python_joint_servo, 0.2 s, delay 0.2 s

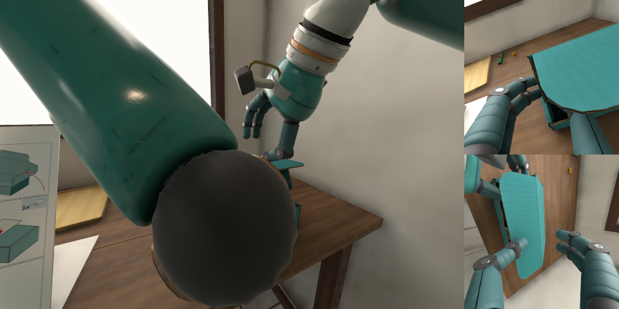R joints 73 51 -48 126 -128 89 -117, 486 -77 230, 60 22 -77, 73 24 64, 45, tips 0 -32 146, 12 31 147, -12 31 147. L joints 109 20 -115 116 -143 97 36, 479 36 123, 87 19 -45, 6 -96 -29, 0, tips 0 8 145, 12 -12 147, -12 -5 146. Torso joints 478. Base. Head -4 14. Camera 201 -6 282, 97 -7 -24, -7 -100 0
right.servo_j([1.269, 0.887, -0.835, 2.203, -2.240, 1.550, -2.048])
right.gripper.move(0.045)
right.move_thumb(0.000, -0.032, 0.146)
right.move_index(0.012, 0.031, 0.147)
right.move_middle(-0.012, 0.031, 0.147)
left.servo_j([1.906, 0.355, -2.009, 2.016, -2.498, 1.700, 0.631])
left.gripper.move(0.000)
left.move_thumb(0.000, 0.008, 0.145)
left.move_index(0.012, -0.012, 0.147)
left.move_middle(-0.012, -0.005, 0.146)
torso.move(0.478)
base.move(0.000, 0.000, 0.000)
head.move(-0.068, 0.245)

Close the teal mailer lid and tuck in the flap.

right.servo_j([1.225, 0.869, -0.850, 2.193, -2.294, 1.529, -2.058])
right.move_index(0.012, 0.031, 0.146)
right.move_middle(-0.012, 0.030, 0.147)
left.servo_j([1.904, 0.354, -2.014, 2.016, -2.494, 1.691, 0.620])
left.move_thumb(0.000, 0.009, 0.145)
left.move_index(0.012, -0.013, 0.147)
left.move_middle(-0.012, -0.006, 0.146)
